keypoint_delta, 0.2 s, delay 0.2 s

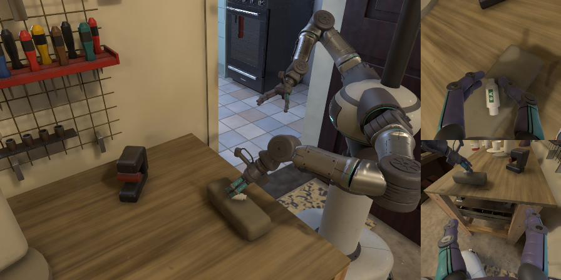R 193 455 921, -57 43 -70, -77 0 64, 83, tips 0 -50 96, 8 49 97, -8 49 97. L 41 513 583, -68 73 6, 36 26 90, 19, tips 0 16 96, 8 -13 96, -8 -16 97. Camera 588, -1 54 84, 100 2 0

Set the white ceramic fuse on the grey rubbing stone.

L519450499513510532486491467t500520500i500479500m500481499
